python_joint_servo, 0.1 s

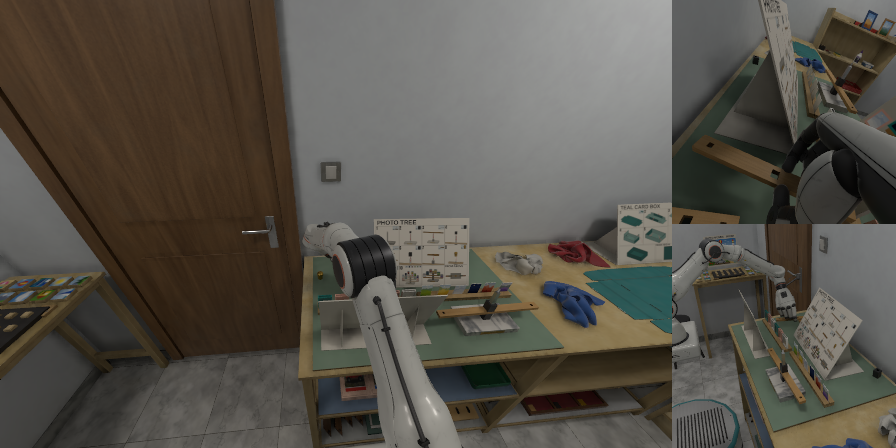R joints -14 46 76 -66 86 118, 740 6 61, 24 -8 -97, -26 -96 1, 10, tips 24 44 154, 25 85 157, 9 64 89, -14 61 79, -31 59 72. Torso joints 527. Base. Camera 32 149 775, 84 -8 -53, -9 -100 0
arm.servo_j([-0.246, 0.807, 1.324, -1.157, 1.497, 2.053])
arm.gripper.move(0.010)
arm.move_thumb(0.024, 0.044, 0.154)
arm.move_index(0.025, 0.085, 0.157)
arm.move_middle(0.009, 0.064, 0.089)
arm.move_ring(-0.014, 0.061, 0.079)
arm.move_little(-0.031, 0.059, 0.072)
torso.move(0.527)
base.move(0.000, 0.000, 0.000)

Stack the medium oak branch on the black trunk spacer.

arm.servo_j([-0.212, 0.656, 1.459, -1.164, 1.406, 1.977])
arm.gripper.move(0.000)
arm.move_thumb(0.026, 0.060, 0.148)
arm.move_index(0.028, 0.070, 0.149)
arm.move_middle(0.009, 0.065, 0.089)
arm.move_little(-0.030, 0.059, 0.072)
